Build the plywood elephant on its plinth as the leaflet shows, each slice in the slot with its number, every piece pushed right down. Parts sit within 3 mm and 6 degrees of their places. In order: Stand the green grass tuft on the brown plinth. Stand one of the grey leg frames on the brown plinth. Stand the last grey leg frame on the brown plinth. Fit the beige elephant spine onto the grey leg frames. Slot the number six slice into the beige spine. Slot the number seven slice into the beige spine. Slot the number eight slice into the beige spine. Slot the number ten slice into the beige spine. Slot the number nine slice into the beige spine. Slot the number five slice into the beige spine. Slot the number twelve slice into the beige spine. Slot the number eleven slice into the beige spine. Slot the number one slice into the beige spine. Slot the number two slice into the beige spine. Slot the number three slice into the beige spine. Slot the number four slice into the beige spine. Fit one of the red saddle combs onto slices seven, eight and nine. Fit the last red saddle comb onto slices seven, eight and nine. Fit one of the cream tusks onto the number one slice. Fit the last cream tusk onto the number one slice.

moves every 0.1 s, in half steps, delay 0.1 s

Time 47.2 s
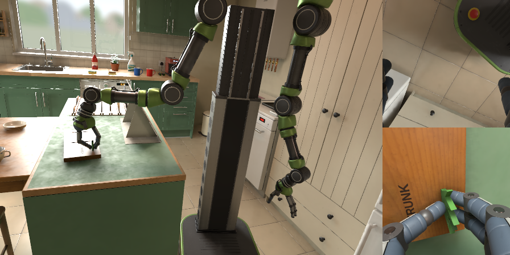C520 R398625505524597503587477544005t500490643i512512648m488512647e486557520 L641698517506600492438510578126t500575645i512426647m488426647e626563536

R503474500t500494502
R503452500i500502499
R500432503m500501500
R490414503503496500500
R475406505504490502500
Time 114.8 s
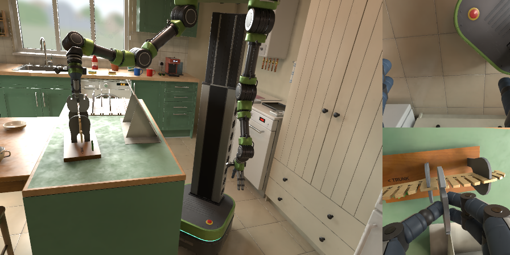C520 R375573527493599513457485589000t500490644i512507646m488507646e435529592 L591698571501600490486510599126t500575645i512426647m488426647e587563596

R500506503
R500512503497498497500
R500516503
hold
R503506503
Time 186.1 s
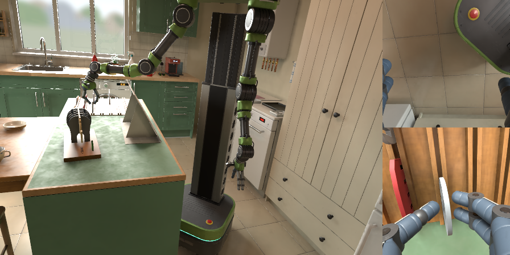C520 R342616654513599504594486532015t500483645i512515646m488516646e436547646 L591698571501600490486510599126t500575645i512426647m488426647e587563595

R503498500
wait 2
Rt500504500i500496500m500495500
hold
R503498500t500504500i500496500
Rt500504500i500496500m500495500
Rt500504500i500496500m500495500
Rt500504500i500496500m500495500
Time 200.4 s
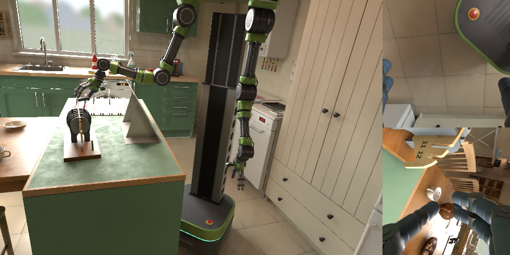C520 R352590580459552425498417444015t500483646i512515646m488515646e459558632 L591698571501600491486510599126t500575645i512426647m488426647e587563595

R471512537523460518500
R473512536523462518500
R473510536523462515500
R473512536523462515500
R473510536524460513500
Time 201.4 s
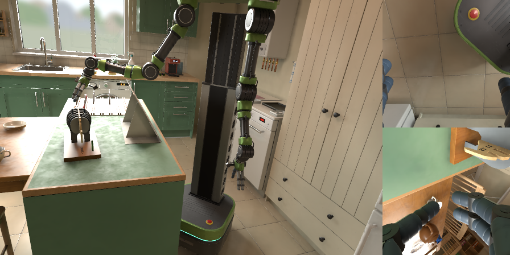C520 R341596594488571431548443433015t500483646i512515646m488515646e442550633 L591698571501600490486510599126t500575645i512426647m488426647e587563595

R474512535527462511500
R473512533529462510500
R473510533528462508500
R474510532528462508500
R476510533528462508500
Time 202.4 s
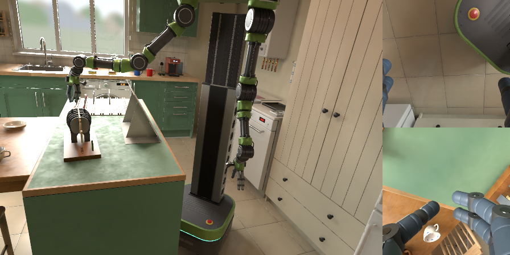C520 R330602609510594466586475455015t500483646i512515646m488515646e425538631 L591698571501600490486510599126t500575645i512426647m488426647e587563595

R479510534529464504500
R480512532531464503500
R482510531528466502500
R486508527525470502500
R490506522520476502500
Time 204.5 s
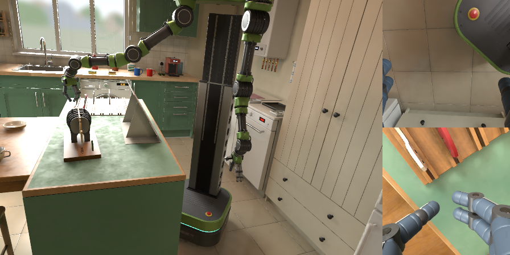C520 R322606627514599498598486488015t500483646i512515646m488515646e414529645 L592698599502600491479510597126t500575645i512426647m488426647e587563623

B450467525
B446465526
R503498503 B444462527
B441460529
B439459530
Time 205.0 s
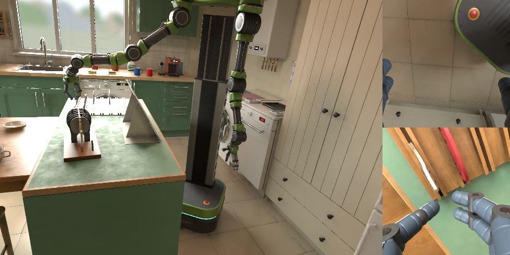C520 R319606639514599499599486497015t500483646i512515646m488515646e409529665 L590698636503600491470510595126t500575645i512426647m488426647e582563660

B437458531
B436457532
B435457532
B435457532
B436457531
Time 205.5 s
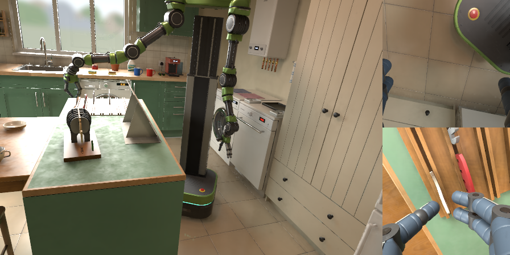C520 R313606652514599501599486508015t500483646i512515646m488515646e400529688 L583698680504600491459510591126t500575645i512426647m488426647e573563703

B437457532
B438459531
B440460530
B442462528
B445463527
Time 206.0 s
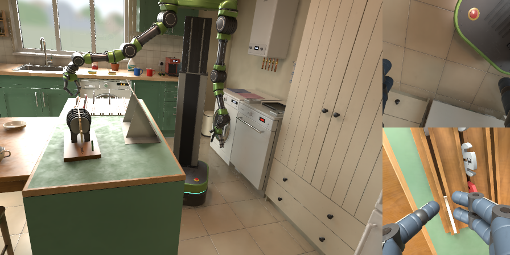C520 R307606664514599502597486519015t500483646i512515646m488515646e389529709 L572698721505600492450510586126t500575645i512426647m488426647e559563742

B448466525
B452468524
B456471522
B461474519
B465478517
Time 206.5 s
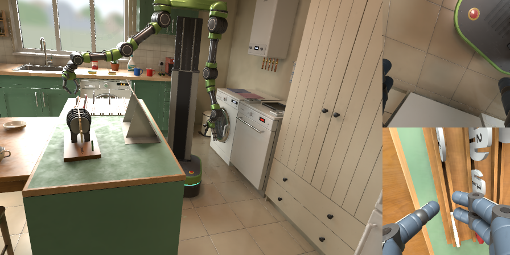C520 R301606673513599503595486527015t500483646i512515646m488515646e379529724 L560698751506600492443510581126t500575645i512426647m488426647e546563771

B470481515
B475484512
B481488509
B487492506
B493495504
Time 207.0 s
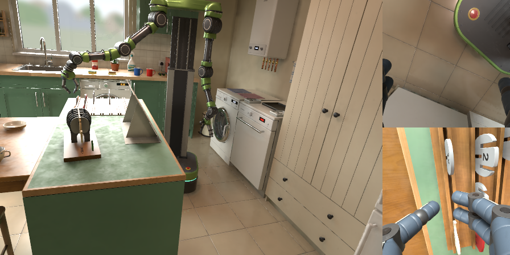C520 R298606677513599504594486531015t500483646i512515646m488515646e374529731 L554698766506600492440510579126t500575645i512426647m488426647e539563785

hold
hold
hold
hold
hold
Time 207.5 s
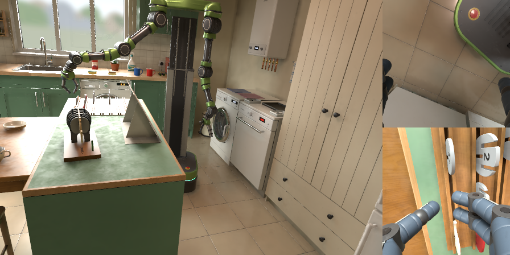C520 R298606676513599504594486531015t500483646i512515646m488515646e374529731 L554698766506600493439510579126t500575645i512426647m488426647e539563786

hold
hold
hold
hold
R505504522
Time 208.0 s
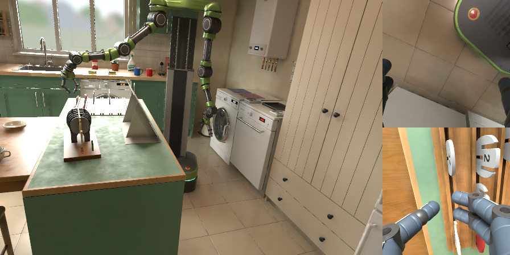C520 R298606676513599504594486531015t500483646i512515646m488515646e374529731 L553698766506600492439510579126t500575645i512426647m488426647e538563786

R506514545
R508526569500498500500
R510534575
R509538563
R508540543
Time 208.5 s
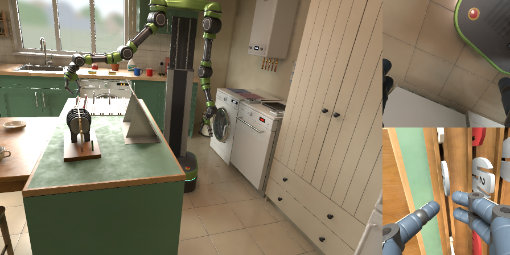C520 R299612688513599504594486532015t500483646i512515646m488515646e378538739 L553698766506600492439510579126t500575645i512426647m488426647e538563786

R505526522
hold
R503502503
hold
hold
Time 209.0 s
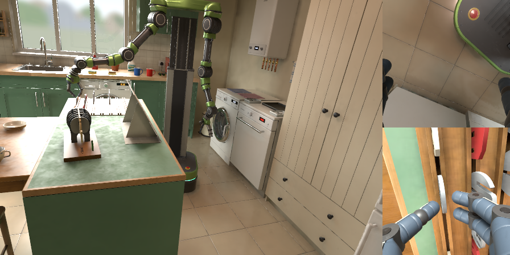C520 R299615690513599504594486532015t500483646i512515646m488515646e379539741 L553698766506600492439510579126t500575645i512426647m488426647e538563786

hold
R500500503
R498504501
R498514501
R501522502
R503528503
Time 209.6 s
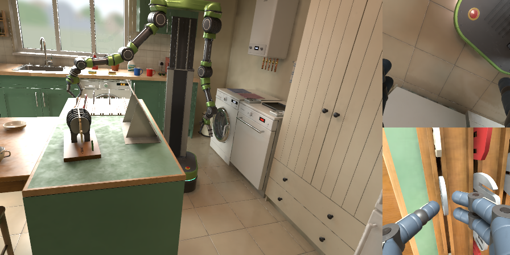C520 R299618690513599504594486532015t500483646i512515646m488515646e378538740 L553698766506600492439510579126t500575645i512426647m488426647e538563786

R503526503
R503516503
hold
hold
hold
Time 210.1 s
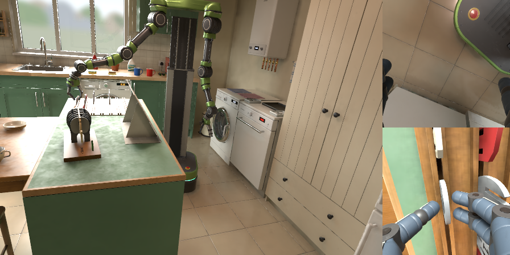C520 R299621690513599504594486532015t500483646i512515646m488515646e376536739 L553698766506600492439510579126t500575645i512426647m488426647e538563786

Rt500506500i500496500m500496500
R501498502
Ri500495500m500496500
Rt500506500i500495500m500496500
Rt500506500i500495500m500496500
Rt500501500i500495500m500496500
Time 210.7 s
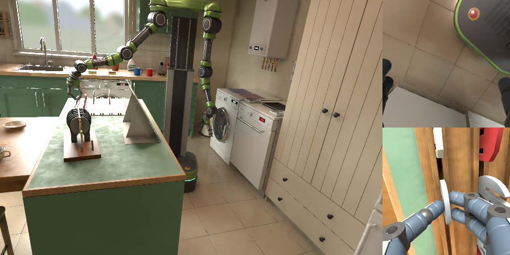C520 R299622690513599504594486532003t500490646i512510647m488511647e376536739 L553698766506600492439510579126t500575645i512426647m488426647e538563786

Rt500505497i500496498m500497498
Rt500515492i500489495m500490495
Rt500524486i500484491m500484492
Rt500524486i500482491m500482492
R501494502i500481490
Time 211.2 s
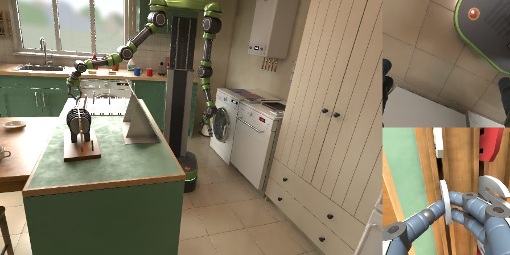C520 R299622690513599504594486532000t500492644i512509646m488510646e376536739 L553698766506600492439510579126t500575645i512426647m488426647e538563786

R503490503m500482491
R503484503
R503478503
R504464499
R509444492500504500500
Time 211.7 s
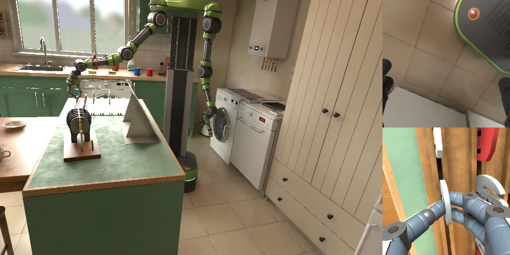C520 R299618690513599504594486532000t500492644i512509646m488510646e378538740 L553698766506600492439510579126t500575645i512426647m488426647e538563786

R521428475500514500500
R537424454500528500500
R551428434502538499500
R559430421502544499500
R560430416502548499500
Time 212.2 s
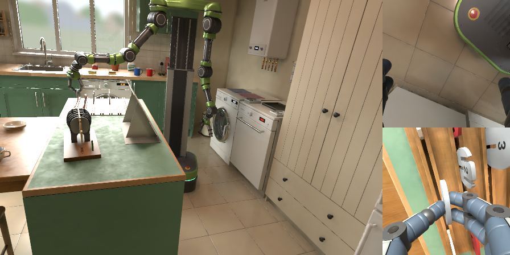C520 R306604680514599502598486513000t500492644i512509646m488510646e382539736 L553698766506600492439510579126t500575645i512426647m488426647e538563786

R563430416500548500500
R563430416500548500500
R563430416500548500500
R563430416502548499500
R564430415502548499500
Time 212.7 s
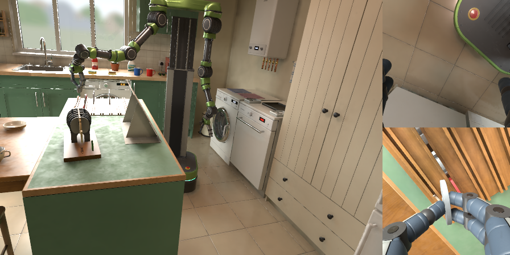C520 R319590662514599497597486478000t500492644i512509646m488510646e386533724 L553698766506600492439510579126t500575645i512426647m488426647e538563786

R562432419502546499500
R558436423500544500500
R550444435500538500500
R541454450500530500500
R528468468500520500500
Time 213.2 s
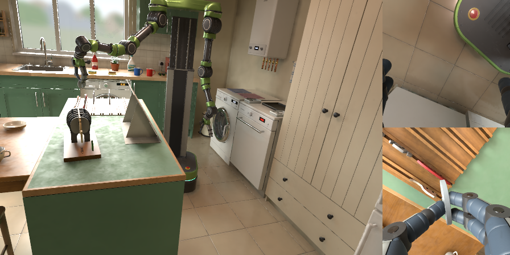C520 R330578645512599493585486450000t500492644i512509646m488510646e387523712 L553698766506600492439510579126t500575645i512426647m488426647e538563786

Rt500522488
R506492498499504498500
hold
hold
hold
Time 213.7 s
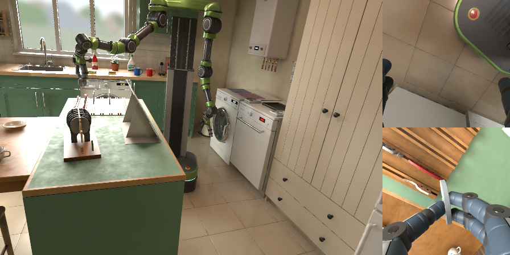C520 R332576643512599492583485446000t500492644i512509646m488510646e387521710 L553698766506600492439510579126t500575645i512426647m488426647e538563786

B501501500
B505502498
B511505497
B518508495
R505500496 B524512494
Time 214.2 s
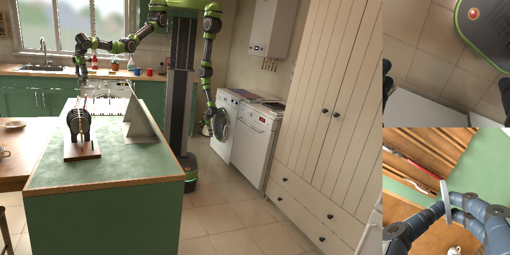C520 R332576641512599492583485446000t500492644i512509646m488510646e389520707 L555698763506600492440510579126t500575645i512426647m488426647e540563781

B531514491
B536516490
B541519489
B545521488
B549523486
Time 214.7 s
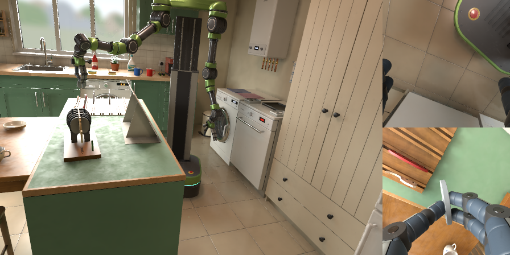C520 R337576628512599492581485443000t500492644i512509646m488510646e395520692 L563698741506600492443510581126t500575645i512426647m488426647e549563761

B553524485
B557526484
Rt500521489i500480490m500481491 B560527484
B561528483
B563528483
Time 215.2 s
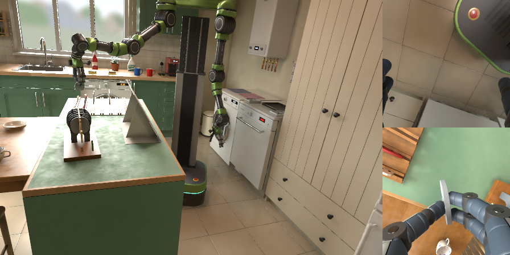C520 R342576608512599491577485438000t500492645i512509646m488509646e404520669 L575698708505600492447510585126t500575645i512426647m488426647e562563729

B564529483
B564529483
B563529482
B562528482
B560527483
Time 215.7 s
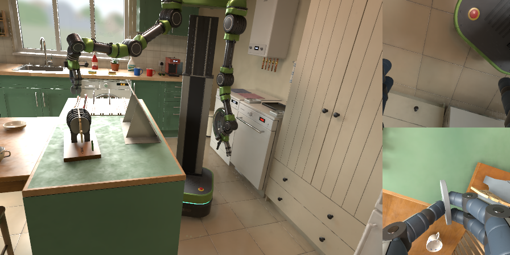C520 R346576583511599490573486433000t500492645i512509646m488509646e412521642 L586698667505600492453510588126t500575645i512426647m488426647e573563693

B558526485
B555525485
B552523486
B547521487
B543520488
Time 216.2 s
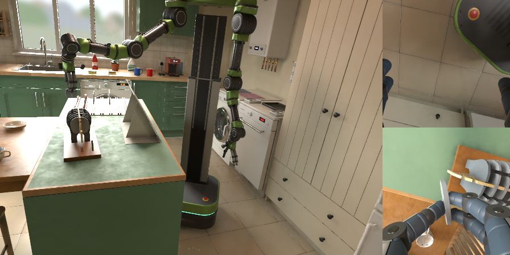C520 R349576565510599490570486430000t500492645i512509646m488509646e417521619 L591698639504600491458509590126t500575645i512426647m488426647e581563661

B538518489
B532515491
B526512493
B520510495
B515507496
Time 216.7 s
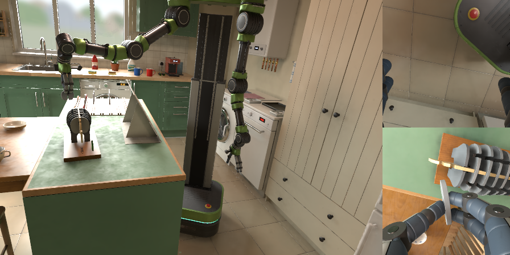C520 R350576554510599490567486428000t500492645i512509646m488509646e420521606 L595698620504600491460509591126t500575645i512426647m488426647e585563643

B508504498
hold
hold
hold
hold
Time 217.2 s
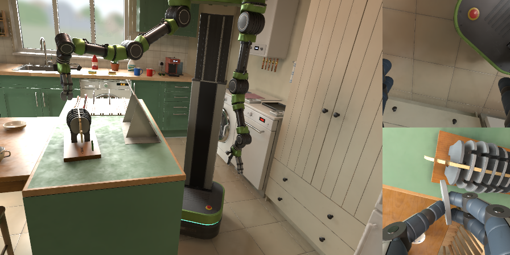C520 R350576554510599489567485427000t500492645i512509646m488509646e420521605 L595698618504600491461510591126t500575645i512426647m488426647e585563641

hold
hold
hold
hold
hold
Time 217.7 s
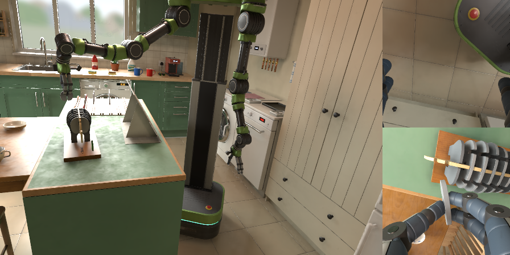C520 R350576553510599490567486427000t500492645i512509646m488509646e420521604 L595698618504600491461510591126t500575645i512426647m488426647e585563640

R512498511500508500500
R521502519500516500500
R533506530500526500500
R541510536500532500500
R542518538500536500500
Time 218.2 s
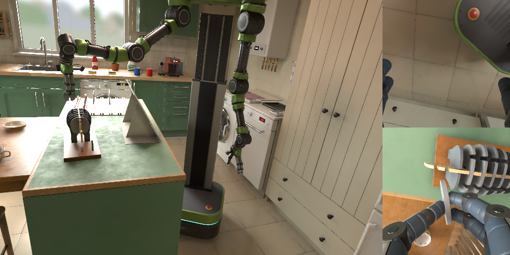C520 R354577557509599488558485420000t500492645i512509646m488509646e423526607 L595698618504600491461510591126t500575645i512426647m488426647e585563640

R538526536500534500500
R529536528500526500500
R518540519
R511530509500506500500t500520490i500479489
hold
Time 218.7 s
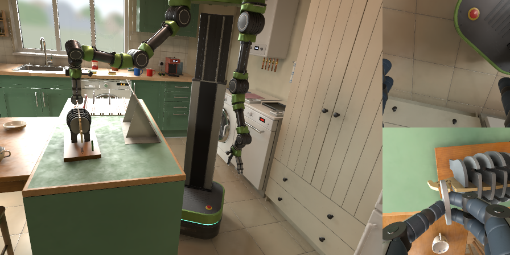C520 R359584562506599487543485411000t500492645i512509646m488509646e427533611 L595698618504600491461510591126t500575645i512426647m488426647e585563640

hold
hold
hold
R503498503501502502500
R503502500503502500500
R503504500504502502500
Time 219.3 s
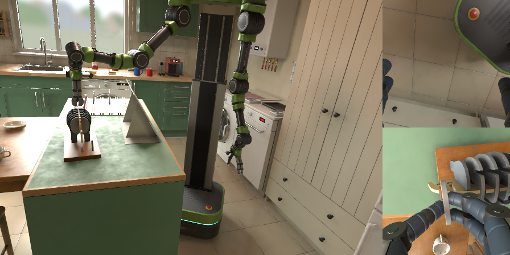C520 R359585562506599487543486411000t500492645i512508646m488509646e428533611 L595698618504600491461510591126t500575645i512426647m488426647e585563640

R502504499504502502500
R503510500
R503514500
R504512502
R503506503
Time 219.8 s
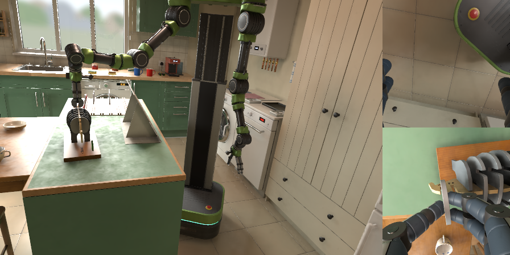C520 R359587562505599489542488410000t500492645i512508646m488509646e428533610 L595698618504600491461510591126t500575645i512426647m488426647e585563640

hold
hold
hold
R503510500
R503522500501502502500
R503532500
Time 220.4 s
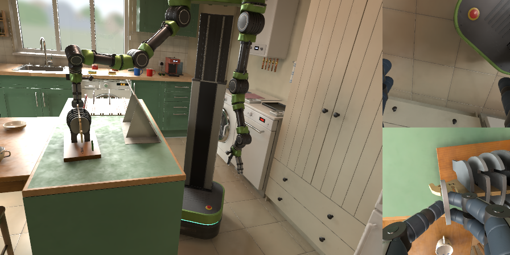C520 R359589562505599489542488410000t500492645i512508646m488509646e428533610 L595698618504600491461510591126t500575645i512426647m488426647e585563640

R503532500
R503528500501500502500
R504524502
R503514503
hold
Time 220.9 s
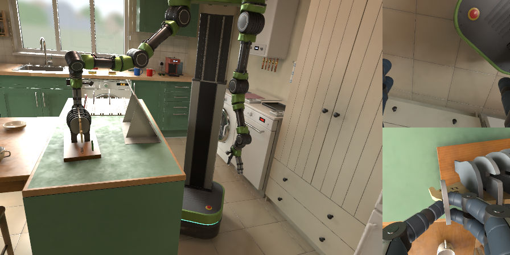C520 R359596562504599491541490409000t500492645i512508646m488509646e427532610 L595698618504600491461510591126t500575645i512426647m488426647e585563640

hold
hold
R503498500t500516492i500485492m500486493
R503500500t500506498i500495498m500495498
Rt500499500i500501500m500501500
Rt500498500i500502500m500502500
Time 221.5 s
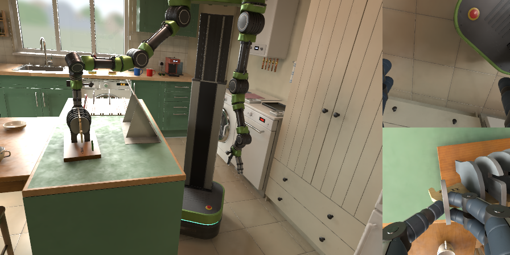C520 R359596562504599491541490409002t500490646i512509646m488510646e427532610 L595698618504600491461510591126t500575645i512426647m488426647e585563640

R503494503t500497500i500503500m500503500
R503492503t500496500i500504500m500504500
R503488503t500494500i500505500m500505500
R503484503m500503500
R501480502
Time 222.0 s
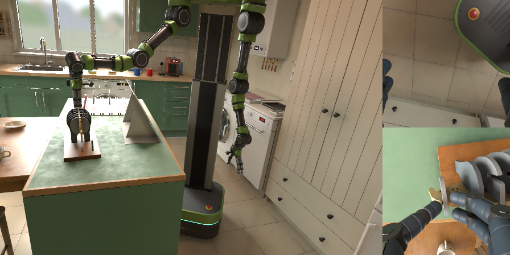C520 R359595562504599491541490409014t500484646i512515646m488515646e427532610 L595698618504600491461510591126t500575645i512426647m488426647e585563640

R503478503m500501501
R501476507
R500474516
R500478521
R498486525
